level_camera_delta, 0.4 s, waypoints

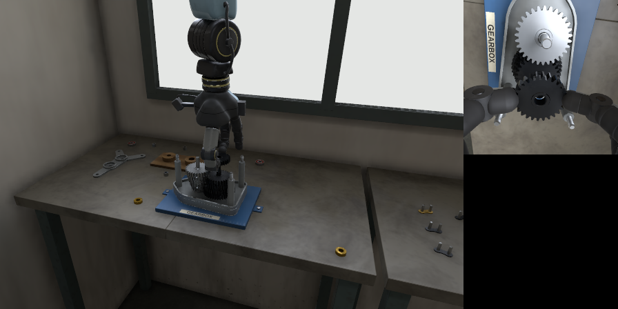R -28 338 681, 3 100 6, 23 -6 97, 43, tips 0 -35 157, 30 96 176, 0 32 161, -30 95 176. Camera 463, 0 43 90, 100 -1 0

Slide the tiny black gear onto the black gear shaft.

R500504500500500500485t500508497i500500500m500485495r500500500
